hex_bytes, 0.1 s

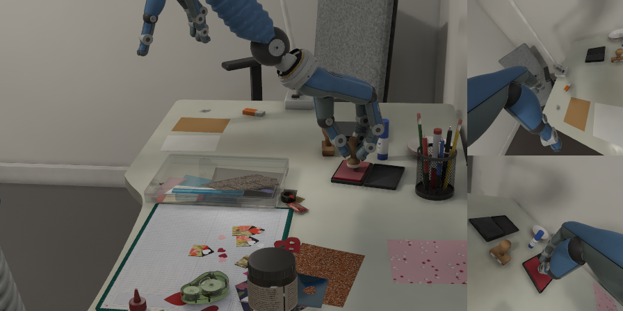R 231 701 1606, 16 99 0, 97 -15 17, 1, tips 27 60 198, 37 86 199, 6 88 200, -22 82 194. L -184 549 1996, 0 100 0, -82 0 -57, 154, tips 26 17 196, 37 -167 199, 7 -168 200, -22 -169 194. Camera 1520, -2 41 91, 100 5 0

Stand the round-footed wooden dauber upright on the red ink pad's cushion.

8037FB819800800800FFF800800800800800800800800800800800800800800800800800800000800800800800800800800800800800800800
